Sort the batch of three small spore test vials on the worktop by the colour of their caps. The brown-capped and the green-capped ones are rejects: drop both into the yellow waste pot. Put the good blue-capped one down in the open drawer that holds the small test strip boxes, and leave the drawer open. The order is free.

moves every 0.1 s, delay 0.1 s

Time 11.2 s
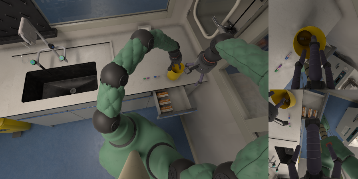C567 R583654336500600500583500444102e578557255 L586712392542591505590459487051e507602346

hold
L492497498500501501500
L482495497500502503500
L464492496500503506500
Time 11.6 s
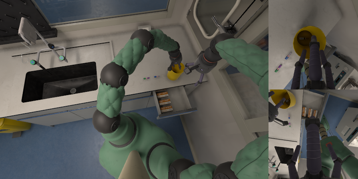C567 R583654336500600500583500444102e578557255 L585712392541591505591460486051e506601346

L448491494500504509500
L436493493500505511500
L429499492500505513500
L427510491500506514500
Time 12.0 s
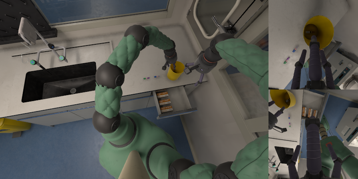C567 R583654336500600500583500444102e578558255 L567710390532595503593469481051e498594346

L429520492500506514500
L433533492499506514500
L438542493499506514500
L442549493500506514500
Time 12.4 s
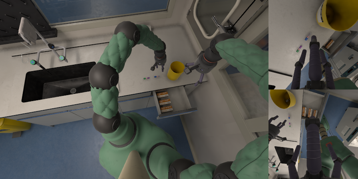C567 R583654336500600500583500444102e579558255 L546719389518598501595483475051e490595348

L446552493500506514500
L454551495500505513500
L463549495500504511500
L476540496500503508500
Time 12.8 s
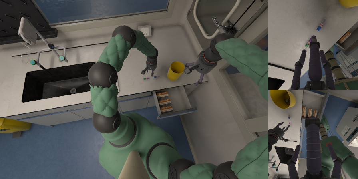C567 R583654336500600500583500444102e579558255 L532733387506600500595494470051e489605351

L487529497
L494516498
L498507498501500501500
hold
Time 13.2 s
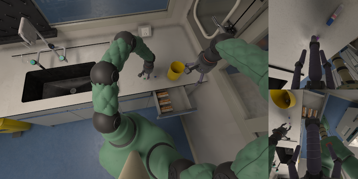C567 R583654336500600500583500444102e579558255 L527743386501600500595499469051e489610353

L500500499
hold
hold
hold
hold
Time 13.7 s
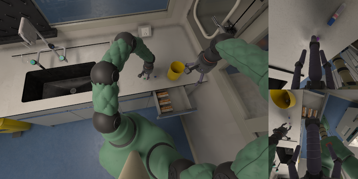C567 R583654336500600500583500444102e579558255 L527744387500600500595500469051e489611353

hold
L501498498
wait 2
L501503499
L501508499500501500500
L501515499
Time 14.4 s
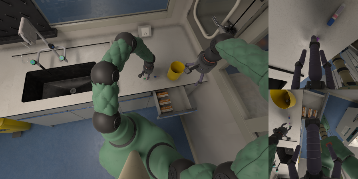C567 R583654336500600500583500444102e579558255 L528745387500600500595500468051e490612353

L501518499500502500500
L501517499
L501513498
L500507499
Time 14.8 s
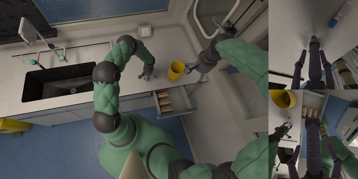C567 R583654336500600500583500444102e579558255 L528750387500600500594500467051e491617354

hold
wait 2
L500498499500500500463
hold
hold
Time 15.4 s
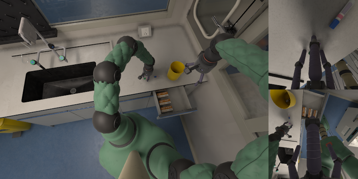C567 R583654336500600500583500444102e579558255 L528751387500600500594500467051e491618354

hold
hold
hold
hold
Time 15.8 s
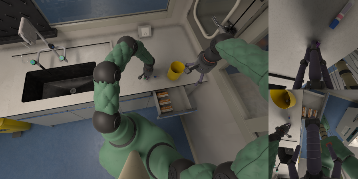C567 R583654336500600500583500444102e579558255 L528751387500600500594500467019e491618354

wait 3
L500491499
L502482499
L508467499501500498500
L515454499501500495500
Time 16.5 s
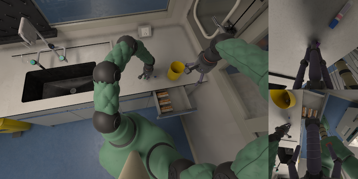C567 R583654336500600500583500444102e579558255 L528749387500600500594500467019e490614353

L525445501501500491500
L533441502501500489500
L540442502501500487500
L545443503501500487500
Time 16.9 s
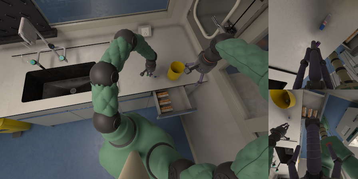C567 R583654336500600500583500444102e579558255 L536732387509600502594492467019e490601350

L549447503501500486500
L553450504501500486500
L558458504501500486500
L563467504502500486500
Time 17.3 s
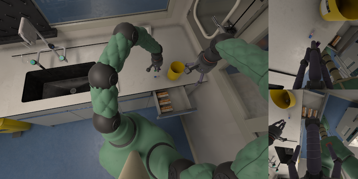C567 R583654336500600500583500444102e579558255 L554715389525597503592477467019e492593347

L566481505502500486500
L568491505502500487500
L564500505501500489500
L558505505501500492500
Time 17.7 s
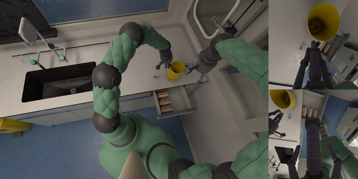C567 R583654336500600500583500444102e578558255 L575711391538593505588466466019e500596346

L544506503
L531504502
L517502500
hold
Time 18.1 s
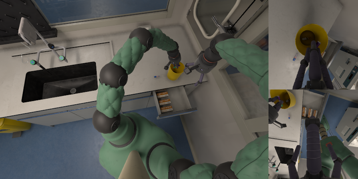C567 R583654336500600500583500444102e578557255 L586712392541591505586463466019e507602346

hold
hold
L500499499
hold
L500498499500500500532
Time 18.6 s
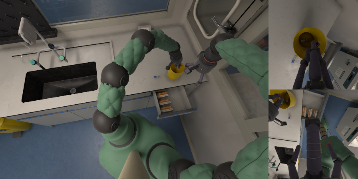C567 R583654336500600500583500444102e578557255 L587713392541591505586463466019e508602347

hold
hold
hold
hold
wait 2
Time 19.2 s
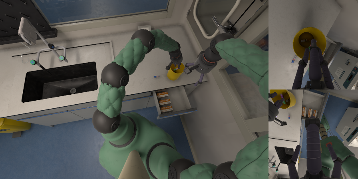C567 R583654336500600500583500444102e578557255 L587713392542591505586462466047e508602347

hold
hold
hold
hold
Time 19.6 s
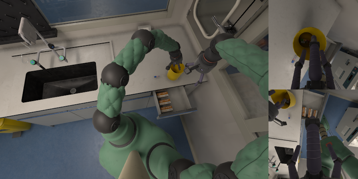C567 R583654336500600500583500444102e578557255 L587713392542591505586462466051e508602347

hold
R498504503500499500460 L492497500
R495511508500499500460 L483495501
R490524516500498500460 L467491504
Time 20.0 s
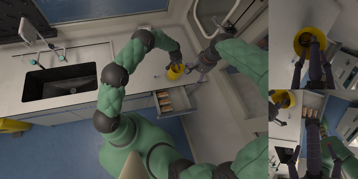C567 R582656338500600500583500444102e578558257 L584712392541591505586463466051e507601347

R484535524500497500500 L453487506
R481544531501495500500 L442484508
R479549534501495500460 L435482509
R479551536501495500471 L432481508
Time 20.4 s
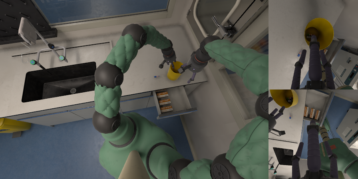C567 R578667346500600499585500448062e577565268 L570708395542591505586462466051e495594347

R479552536501495500500 L432482508
R479553536501494500500 L432482507
R478553536501494500500 L432481508
R478553536501494499500 L431481508
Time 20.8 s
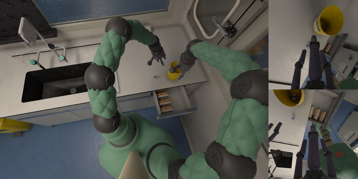C567 R571684358500600499588500453051e575577283 L548703397542591505586462466051e481587346

R479553536501495499500 L431481508
R479553536501495500500 L431482508
R479552536501495500500 L432482508
R479552536502495500500 L432482508
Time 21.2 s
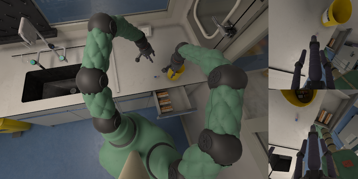C567 R565701369500600499591499458051e570592296 L527698400542591505586462466051e468582343

R479552536502494500500 L433481507
R479553536501494500500 L437482507
R480553535501495500500 L444483506
R481555533501495500500 L457487504
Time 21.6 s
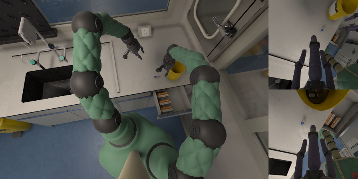C567 R558718381500600499593499463051e564611307 L507693403542591505586462466051e458578339

R483556530502495500500 L470491503
R487555523502495500500 L483494501
R491550516
R495540509
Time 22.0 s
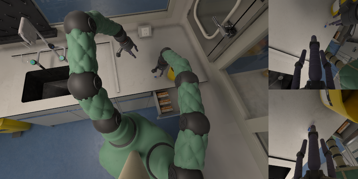C567 R553738390500600499595500468051e558632312 L499691404542591505586462466051e455577337

R498528504501499500500
R500515501
R500506499
hold
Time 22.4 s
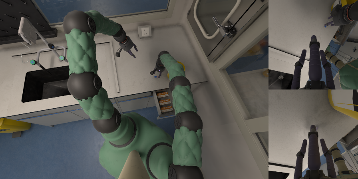C567 R553744391500600500595500469051e556641313 L499691404542591505586462466051e455577337

hold
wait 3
R501496497
hold
hold
